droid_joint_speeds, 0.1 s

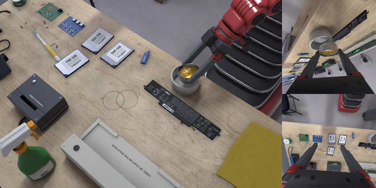R joints 77 34 -35 4 13 -37 -2, 609 -371 266, 0 0 -100, 0 100 0, 80. L joints -12 3 4 31 16 -30 -25, 618 20 90, 61 -29 -74, 62 75 22, 62. Torso joints 833. Camera 1087 307 862, -36 -38 -85, -66 75 -6

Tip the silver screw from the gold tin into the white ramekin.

[0.00, 0.00, 0.00, 0.00, 0.00, 0.00, 0.00, 0.00, -0.23, 0.01, 0.28, -0.01, 0.09, 0.04, -0.37, 0.42, 0.000]
